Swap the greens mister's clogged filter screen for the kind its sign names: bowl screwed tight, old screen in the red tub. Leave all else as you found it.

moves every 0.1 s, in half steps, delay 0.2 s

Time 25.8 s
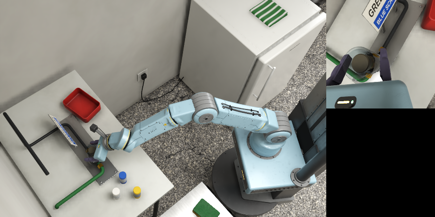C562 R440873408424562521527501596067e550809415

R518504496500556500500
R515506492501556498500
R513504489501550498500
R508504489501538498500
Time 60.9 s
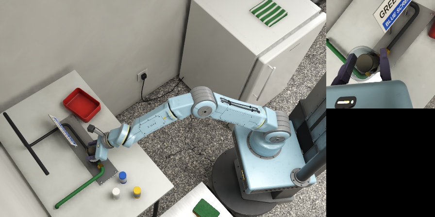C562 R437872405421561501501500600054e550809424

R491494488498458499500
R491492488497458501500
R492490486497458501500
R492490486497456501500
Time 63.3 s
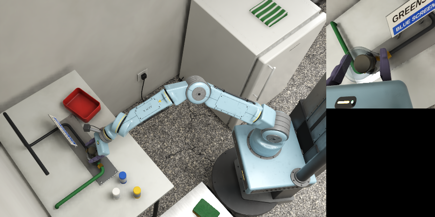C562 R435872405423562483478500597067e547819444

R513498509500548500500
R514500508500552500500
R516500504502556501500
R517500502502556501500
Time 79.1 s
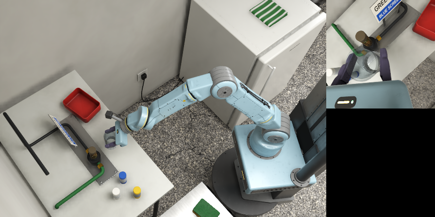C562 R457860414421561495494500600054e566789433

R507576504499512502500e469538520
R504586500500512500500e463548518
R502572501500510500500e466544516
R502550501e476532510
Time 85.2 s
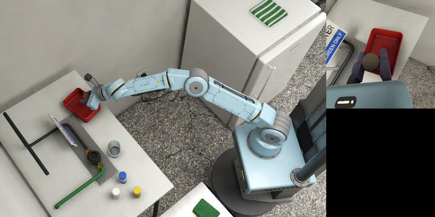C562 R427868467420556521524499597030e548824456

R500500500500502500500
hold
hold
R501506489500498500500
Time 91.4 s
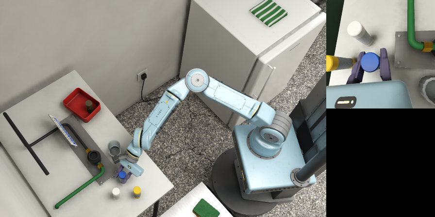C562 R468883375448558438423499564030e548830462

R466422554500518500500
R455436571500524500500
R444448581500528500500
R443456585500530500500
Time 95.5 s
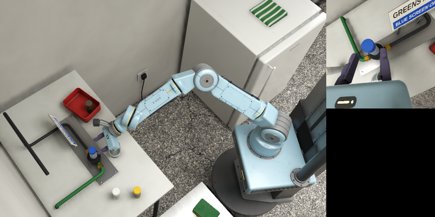C562 R446865408423559476469499595048e554810453

R542506527499522497500e528462495
R544504524499520497500e523478517
R544504524501520498500e522484523
R539508521501520498524e516488518
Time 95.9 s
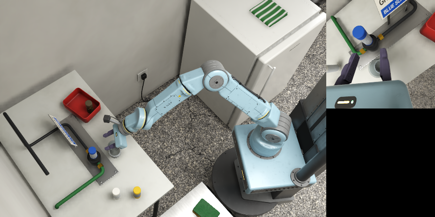C562 R455865413421560488484499599048e561797447

R527518513500514500500
R516522509500508500500
R507514504
hold
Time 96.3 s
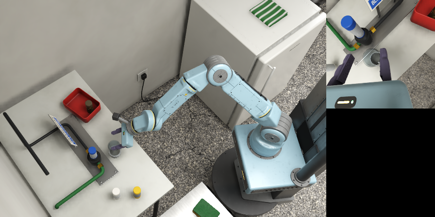C562 R462868417421561497496499600067e564795451

hold
hold
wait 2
R496512500
R489526499499502497500
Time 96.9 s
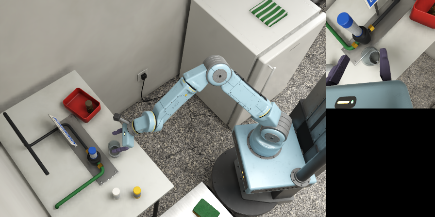C562 R463869417421561498496499600072e564795452

R485544499
R484556496500500500500
R485558494
R489550492
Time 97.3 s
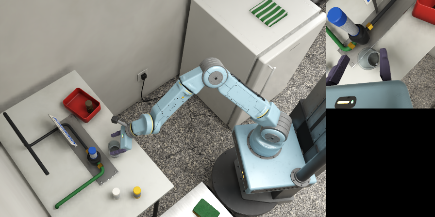C562 R461876417422562498497499600072e560799451

R496534491
R499522493
R501510494
hold
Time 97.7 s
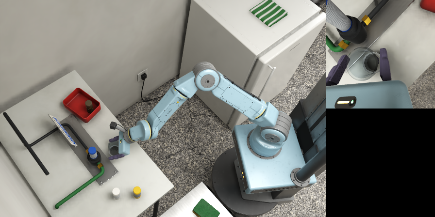C562 R459886415421562498497499600072e554808452

hold
R498500499500500500460
R498500499500500500460
R500500500500500500460
R500500500500500500460
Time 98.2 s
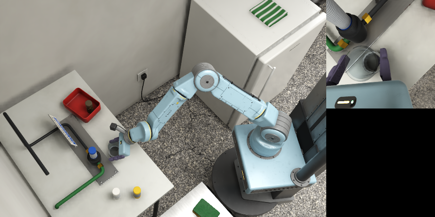C562 R459886415421562498497499600071e554809452

R500500500500500500490
R500500500500500500490
R500500500500500500490
hold
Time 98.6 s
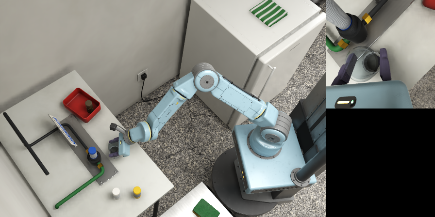C562 R459886415421562498497499600053e554809452

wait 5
R500480500
R500456500
R500424500e529450484
R498404499e538440475
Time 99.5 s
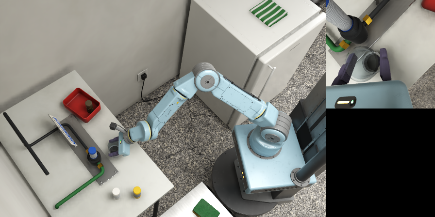C562 R458883415421562498497499600053e555808452

R490392497e537440465
R478392490500502500500e525456466
R456406485500506500500e498492474
R436422475500508500500
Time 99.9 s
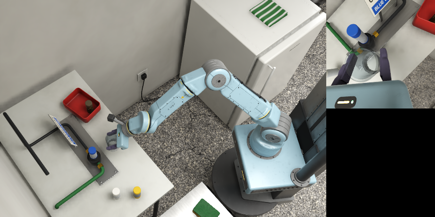C562 R457862414421561498497499600053e562796447

R423446470501508498500
R421472469500508500500
R443506478500506500500
R476532489500504500500
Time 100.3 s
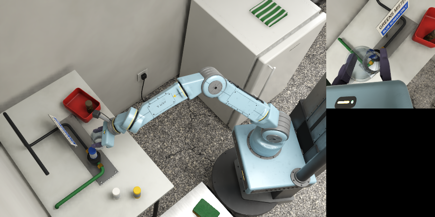C562 R443847409422562503503499600053e558799440

R494528499
hold
hold
hold
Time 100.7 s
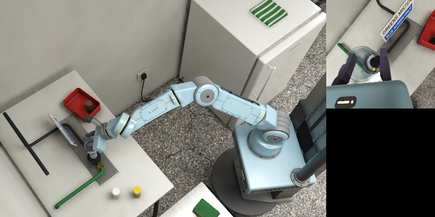C562 R437851407422562505505499600053e551807435

R499514497500498500500
R498532492
R497558494499496502500
R497572496499492502500
R500562500500492500500
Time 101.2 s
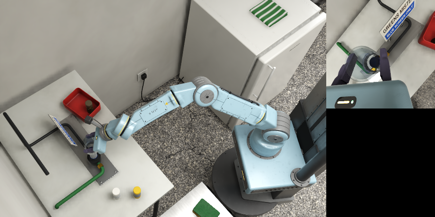C562 R437856405421562504504499600053e550809435

R500544500
R500520500500498500500
R500506500
hold
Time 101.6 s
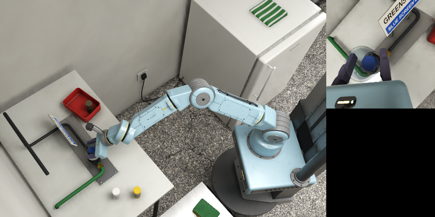C562 R437868405421562501500499600053e549812435

hold
R500506500
R502514501
R502518501
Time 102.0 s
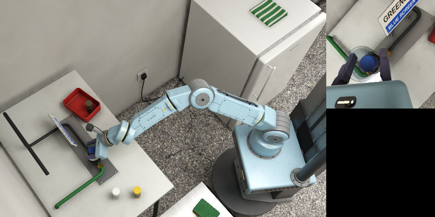C562 R437869405421562500500499600053e548812435

R500516500
R500510500
hold
hold
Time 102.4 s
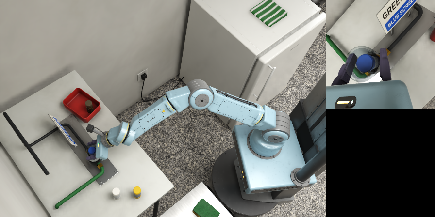C562 R437871405421561500500499600053e548813435

R504508502500512500500
R507506504500524500500e497496471
R510508503501538498500e497500460
R514506503501548498500
R516506504501554498500
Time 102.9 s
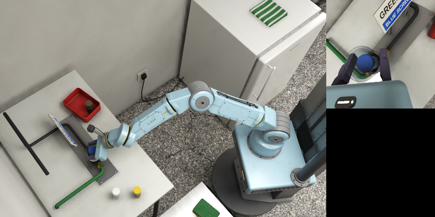C562 R438871406421561507508499600053e548812432

R517506502501556498500
R518504501501554498500
R517504498501554498500
R517504498503554499500
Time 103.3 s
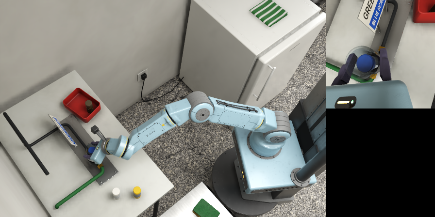C562 R441871407430562536545499589053e547814419

R516502495503552499500
R515502494503542499500
R512502495503532499500
R508502498503518499500
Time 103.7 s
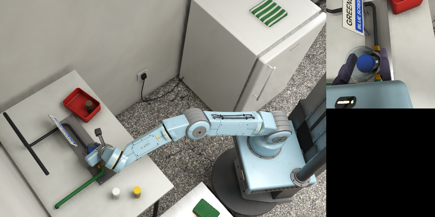C562 R444871407449562560576500565053e544825406

hold
R504502497
hold
R504502497503498499514
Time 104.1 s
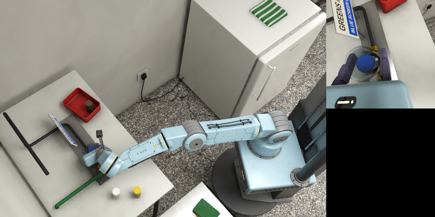C562 R445871406459562567585500553053e542835400

hold
R503498499
R498496504500488500500
R494496506500476500500
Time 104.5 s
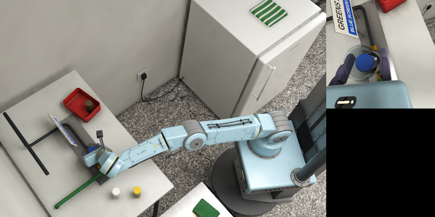C562 R445872406459562567585499553067e542834401

R492494511500460500500
R487498507500450500500
R485498508500446500500
R483500502498444499500
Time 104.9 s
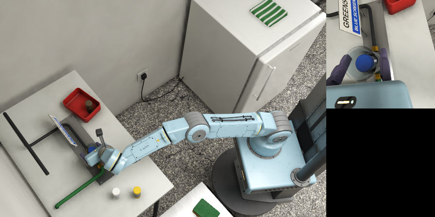C562 R444871407448562559574499567067e545823407

R481500501498444499500e511470572
R482498499499444502500
R481502497499444502500
R482500495498444499500
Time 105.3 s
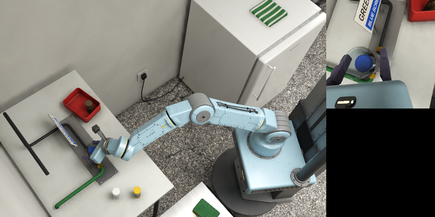C562 R441871408429562533541498591067e548813421

R483502493498446499500
R483502493498448499500e493542585
R487500491500450500500e487564591
R487500495499456502500e486578584
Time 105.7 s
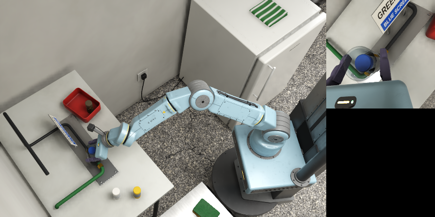C562 R437871407422562502501499600067e548813435

R489498492497458501500e484586567
R489500492498456499500e482596550
R490500493500456500500e482596529
R492502489500452500500
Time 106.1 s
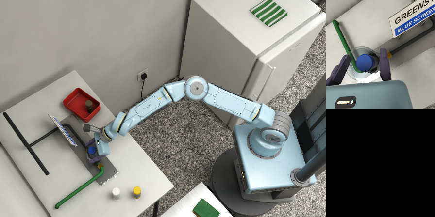C562 R435871404425562475467499594067e545828452

R495500484500448500500
R499500481499452502500
R501502482499462502460
R501502489500476500460
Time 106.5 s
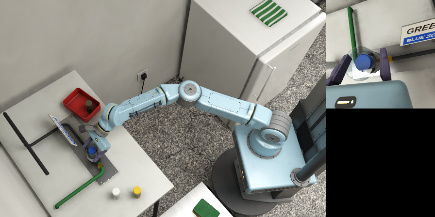C562 R433870402439562451437499577067e541846453

R501500494500490500460
R503498499500506500460
R503500504500520500490
R502498508500534500490e516478550
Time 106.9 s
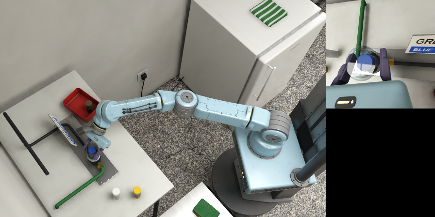C562 R434871400449562440423499564054e539850446

R504500509503544499490
R506500510503548499500
R506500510503548499500
R507502508503546499500
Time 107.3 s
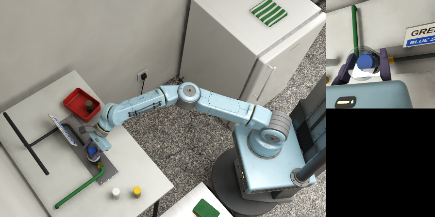C562 R434871401437561453440499580053e542846455

R508502507503544499500e513408459
R508502507504546497500e513410439
R510502507502548496500e509428432
R510502507502550496500
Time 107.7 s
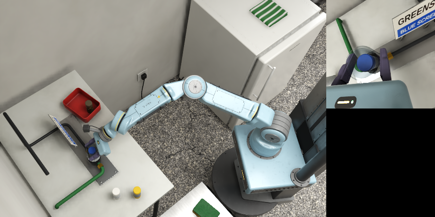C562 R435871404424561476469500595053e545828452

R512502507503552499500
R512502507503554499500
R513502505503556499500
R514502503503558499500
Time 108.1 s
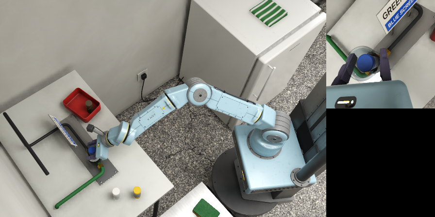C562 R438871406421561503504500600053e547816439

R514502503503558499500
R513502500504556497500
R514502499504556497500
R513500498504556497500
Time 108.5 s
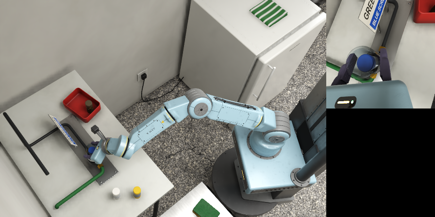C562 R441871407429562535544500590053e546816424

R514500496504554497500
R509500496504544497500
R506500497504530497500
R504500497504516497500
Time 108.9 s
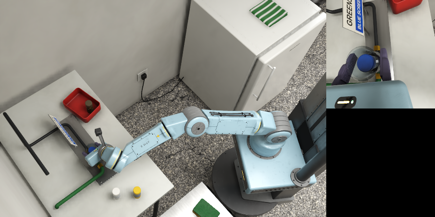C562 R444871406449562559576500565053e543827409

hold
hold
R500500500504500497514
hold
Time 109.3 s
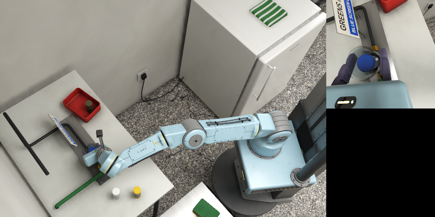C562 R445871406458563566584500554053e542835403

R498500504503490499500
R495500504503476499500
R493500510503460499500
R491500509500450500500e516428579
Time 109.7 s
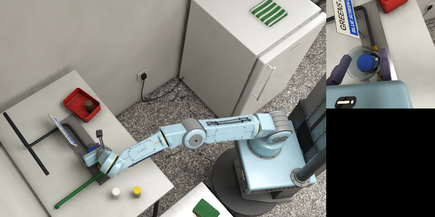C562 R445871406456562565583500556067e542833404

R486498508498446499500
R482500504500444500500
R482500499500444500500
R482498499498444499500
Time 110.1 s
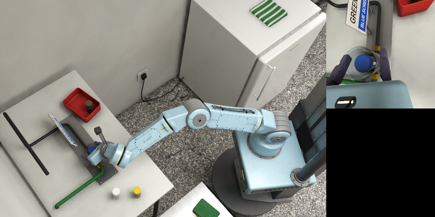C562 R442871408435562544555499583067e545817422

R482500499498442499500
R482500495499442502500
R483500493499446502500
R486500492498448499500e497538573
